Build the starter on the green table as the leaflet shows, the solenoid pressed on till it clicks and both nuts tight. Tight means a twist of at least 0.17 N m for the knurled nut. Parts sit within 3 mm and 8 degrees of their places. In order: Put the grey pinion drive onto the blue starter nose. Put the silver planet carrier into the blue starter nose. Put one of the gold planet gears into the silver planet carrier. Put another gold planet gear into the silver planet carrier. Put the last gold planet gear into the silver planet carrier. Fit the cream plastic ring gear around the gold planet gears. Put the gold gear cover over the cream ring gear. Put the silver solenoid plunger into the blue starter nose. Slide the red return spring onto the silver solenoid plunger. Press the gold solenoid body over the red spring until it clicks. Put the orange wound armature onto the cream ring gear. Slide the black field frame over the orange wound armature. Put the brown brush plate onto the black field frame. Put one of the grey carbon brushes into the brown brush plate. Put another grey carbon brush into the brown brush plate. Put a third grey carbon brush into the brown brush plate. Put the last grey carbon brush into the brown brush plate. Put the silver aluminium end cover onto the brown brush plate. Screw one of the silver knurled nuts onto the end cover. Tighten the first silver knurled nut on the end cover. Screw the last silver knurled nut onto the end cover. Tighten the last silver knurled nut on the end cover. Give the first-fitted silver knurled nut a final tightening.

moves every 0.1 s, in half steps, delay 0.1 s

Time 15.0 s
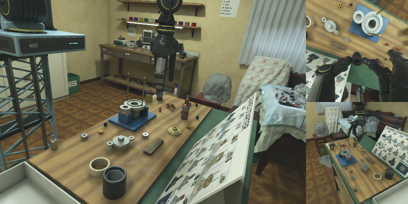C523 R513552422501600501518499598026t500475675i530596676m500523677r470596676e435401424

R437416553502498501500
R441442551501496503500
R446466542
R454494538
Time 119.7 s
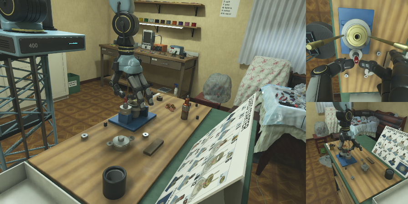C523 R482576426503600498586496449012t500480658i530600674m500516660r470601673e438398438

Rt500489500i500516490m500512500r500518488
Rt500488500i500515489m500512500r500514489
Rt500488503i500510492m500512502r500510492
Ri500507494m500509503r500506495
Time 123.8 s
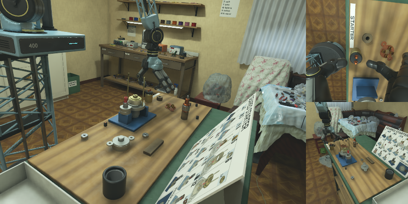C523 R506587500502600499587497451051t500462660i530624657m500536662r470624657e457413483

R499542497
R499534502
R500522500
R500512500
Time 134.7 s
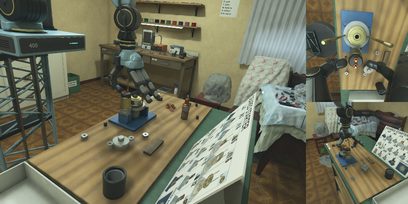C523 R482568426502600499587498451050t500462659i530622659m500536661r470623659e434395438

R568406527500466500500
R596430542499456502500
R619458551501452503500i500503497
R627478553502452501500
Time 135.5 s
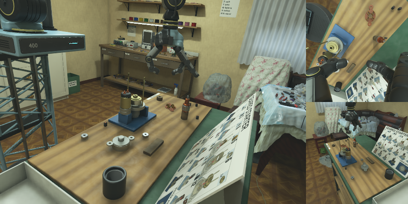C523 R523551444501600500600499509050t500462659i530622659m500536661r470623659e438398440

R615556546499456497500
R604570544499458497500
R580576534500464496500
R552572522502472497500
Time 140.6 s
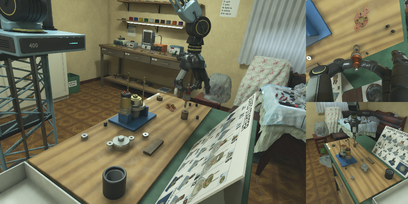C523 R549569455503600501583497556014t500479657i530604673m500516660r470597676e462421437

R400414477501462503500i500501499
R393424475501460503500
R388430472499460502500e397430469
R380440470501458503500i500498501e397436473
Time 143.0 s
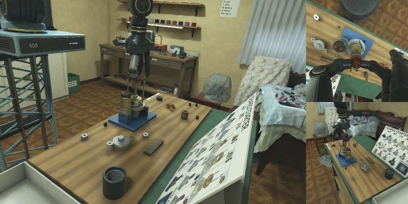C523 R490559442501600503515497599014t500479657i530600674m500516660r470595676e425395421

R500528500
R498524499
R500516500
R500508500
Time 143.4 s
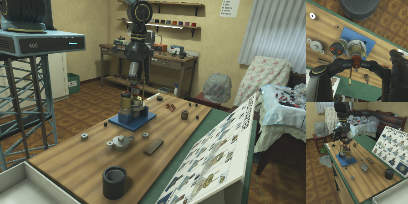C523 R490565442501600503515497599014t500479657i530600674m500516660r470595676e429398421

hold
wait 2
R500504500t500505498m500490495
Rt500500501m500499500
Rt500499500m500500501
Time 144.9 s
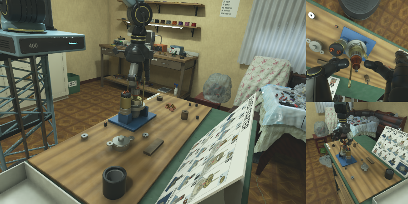C523 R490566442501600503515497599042t500465659i530615666m500530660r470610668e430398421

Rt500489515i500507494m500511514
Rt500493510r500504496
Rt500494505r500503497
Rt500500501r500503497
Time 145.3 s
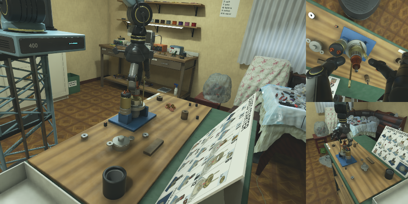C523 R490566442501600503515497599068t500453673i530625657m500544673r470620661e430398421

Rt500501499
Rr500503497
Rt500502498r500506495
hold
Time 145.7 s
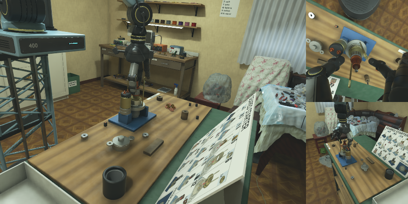C523 R490566442501600503515497599069t500452674i530625657m500544675r470618663e430398421

Rr500505496
Rr500503497
R500488500
R499464502
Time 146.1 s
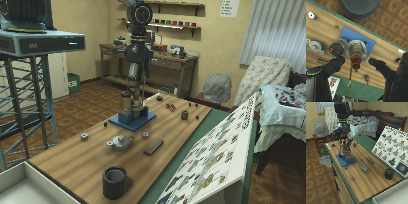C523 R490566442501600503515497599068t500453673i530625657m500544675r470623658e430398421

R499436490
R498412473
R498418438502498501500
R497448400502496501500
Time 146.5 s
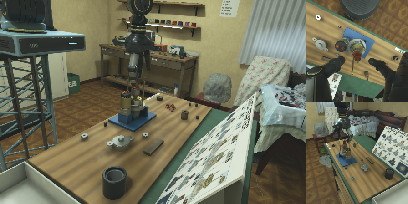C523 R490554440502600503514497599068t500453673i530625657m500544675r470624657e420393422

R497484372
R498510363501498503500
R497524365499498502500
R497532365
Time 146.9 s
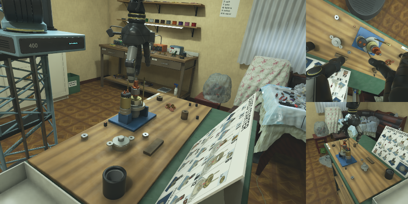C523 R489548417501600504512496599068t500453673i530625657m500544675r470625657e411393412

R496538367500496500500
R494544370
R496548371e497554424
R496550374497498501500e498556426
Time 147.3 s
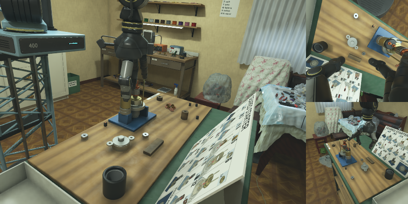C523 R489556390500600505510495599068t500453673i530625657m500544675r470625657e410402396

R497554377
R496560379498498499500
R497564381498496499500
R496568386
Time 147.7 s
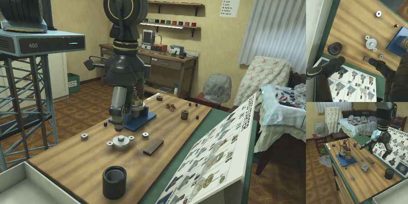C523 R488567364500600505508495600068t500453673i530625657m500544675r470625657e410415380

R499568401
R499562425498498499500
R499548451
R500534472
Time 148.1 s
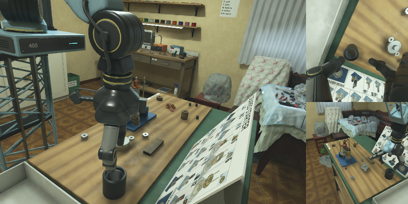C523 R487581344499600506506494600068t500453673i530625657m500544675r470625657e410430368

R502522489
R502514497
hold
R500502500
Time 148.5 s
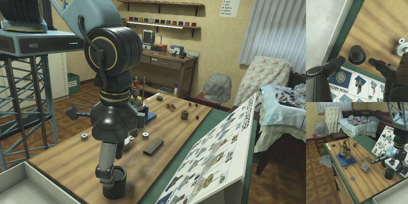C523 R487586340500600505506495600068t500453673i530625657m500544675r470625657e411434365

hold
hold
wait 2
R501514505
R504528509
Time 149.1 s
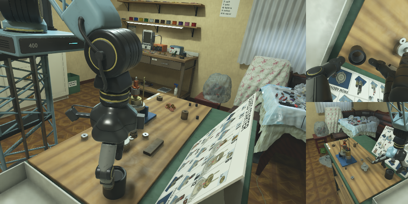C523 R487586340500600505506495600068t500453673i530625657m500544675r470625657e412434365

R502538508
R501534503
R499526502
R500518500
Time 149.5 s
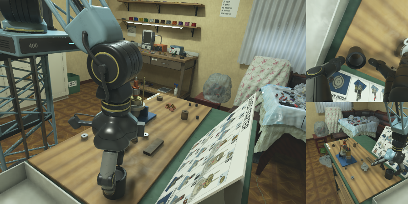C523 R488593341500600505506495600068t500453673i530625657m500544675r470625657e414438364

R500510500
R500506500
R500504500
hold
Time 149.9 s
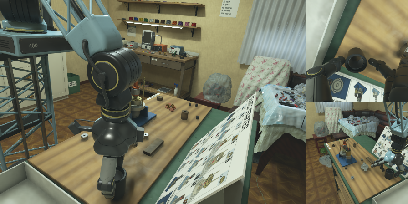C523 R488596341500600505506495600068t500453673i530625657m500544675r470625657e415440364

R500500500
hold
Rt500502497m500498497
Rt500505492m500495492
Rt500505492
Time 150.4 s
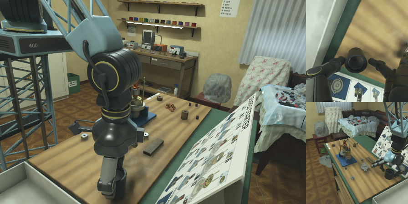C523 R488596341500600505506495600065t500455671i530625657m500543673r470625657e415440364

Rt500504493m500496493
Rt500499502m500496493
Rt500498504m500495493
Rt500501503m500498500
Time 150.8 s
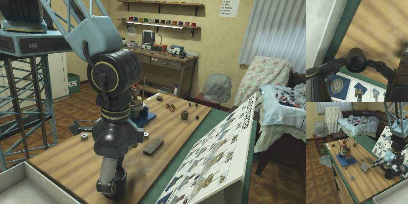C523 R488596341500600505506495600057t500457666i530625657m500537664r470625657e415440364

Rt500507500i500497502m500493501r500495504
Rt500513498i500493506m500488500r500493506
Rt500514497i500492506m500485497r500493506
Rt500513496i500492506m500484494r500492506
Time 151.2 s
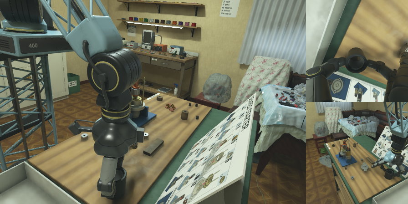C523 R488596341500600505506495600054t500458668i530620661m500536664r470620661e415440364

R500498500t500513493i500492506r500492506
R499482502i500492505m500485494r500492506
R500464507500498500500i500492505r500492505
R502440524i500492505r500492505
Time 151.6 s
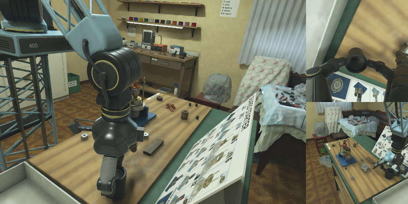C523 R488593342500600505505495600053t500459667i530609669m500536664r470610669e414438365

R502424548500496500500i500492505r500492505
R501414575500496500500i500492505r500492505
R502414594500496500500i500492504
R503416607500496500500
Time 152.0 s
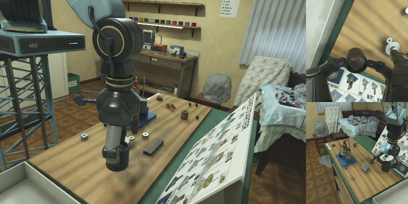C523 R488580353500600504503496600053t500459666i530601674m500536664r470601674e412428371

R504422610
R505426613502496501500i500497501
R504428614502496501500e490440559
R503430616502496501500e489444561
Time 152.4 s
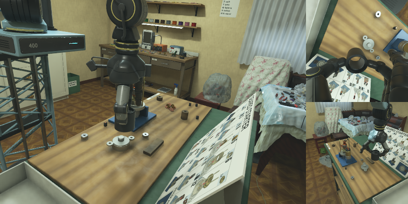C523 R489564375500600504500496600054t500459666i530596676m500536664r470599675e411412384

R502432618502496501500
R503434619502496501500
R503438619502496501500
R502440620502496501500
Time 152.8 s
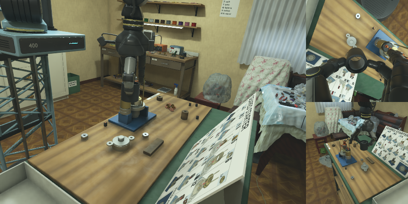C523 R489551399500600503498497600054t500459666i530595676m500536664r470599675e409400398

R503444623502496501500
R505448624502494501500
R505456624
R503478619502494501500
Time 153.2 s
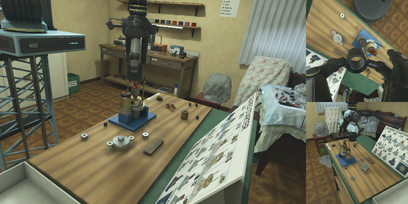C523 R490541424500600503494497600053t500459666i530595676m500536664r470599675e408391413

R503506607503494499500
R502538567
R502556524
R500550500502500501500m500485496
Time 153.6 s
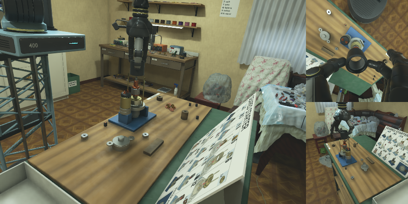C523 R490544442500600504492496600054t500459665i530595676m500536664r470599675e412389421

R499532497
R498514499
R498506499
hold
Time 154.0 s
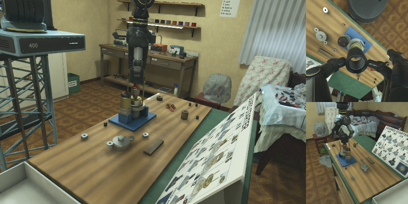C523 R490551441499600504491496600054t500460665i530595676m500537664r470599675e418393418

R500498500
hold
hold
hold
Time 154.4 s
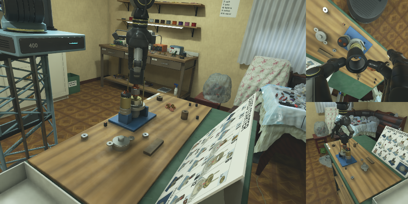C523 R490551441499600504491496600054t500460665i530595676m500537664r470599675e419393418

R497508501504500500500
R497520501507500500500
R498530499
R500528500
R498526503
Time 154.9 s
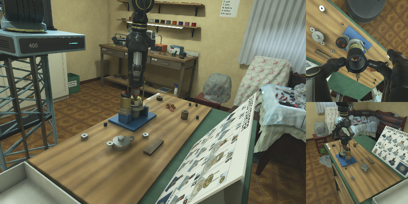C523 R490555441499600508492492599054t500460665i530595676m500537664r470599675e421396415

R498526499500500500500
R498526499
R500526500
R500524500
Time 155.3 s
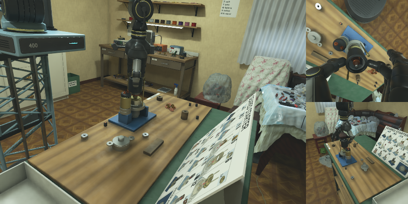C523 R489562442499600508492492599054t500460665i530595676m500537664r470599675e425399414

R498524499
R500522500
R500518500
R500510500
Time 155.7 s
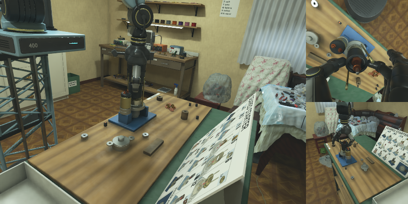C523 R490568442499600508491492599054t500460665i530595676m500537664r470599675e431403413

R498504499
R500500500
hold
hold
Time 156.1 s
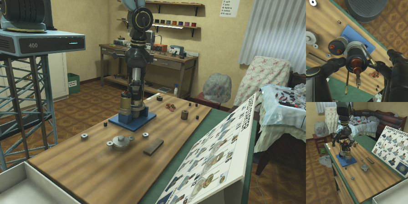C523 R490569441499600508492492599054t500460665i530595676m500536664r470599675e431403413

R499502502t500507498m500492498
Rt500500499m500499500
Rt500499501m500500501
R500502500m500501503
Rt500500502m500501503
Rt500500503m500501503
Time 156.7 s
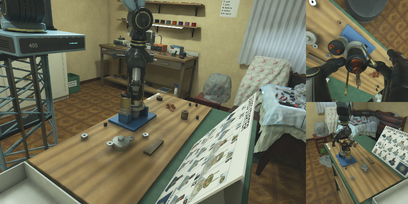C523 R489569442499600508492492599057t500457666i530595676m500538665r470599675e431403413

Rt500495508i500502499m500505508r500502499
Rt500496507i500515492r500513492
Rt500498504i500520489m500504505r500515491
Rt500501500i500520488r500514490
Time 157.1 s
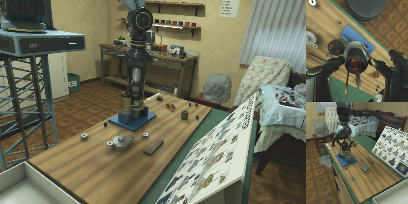C523 R490570442499600508491492599068t500453674i530607670m500544674r470609669e432403413

Ri500516489r500512491
Rt500501498i500511492r500506495
Ri500507494
Rr500505496
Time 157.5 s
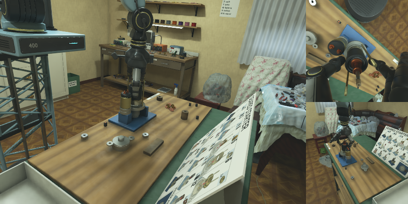C523 R490570442499600508491492599067t500454673i530623659m500544674r470616664e432403413

Ri500503497r500505496
Rr500505496
R500488500r500505495
R500466500r500504496
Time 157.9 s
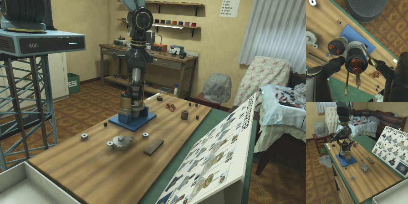C523 R490570442499600508491492599067t500454672i530622659m500544674r470621660e432403413

R501442503r500504496
R502428504
R510428511
R517438515
